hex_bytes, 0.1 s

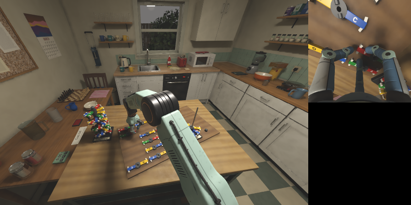R -151 621 538, 0 100 1, -91 1 -42, 33, tips 0 -25 146, 22 12 146, -21 12 147. Base. Head -25 35. Camera 1573, 0 57 82, 100 0 0

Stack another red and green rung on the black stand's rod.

808803855800800800C3A800800800800800800800800800800800800800800
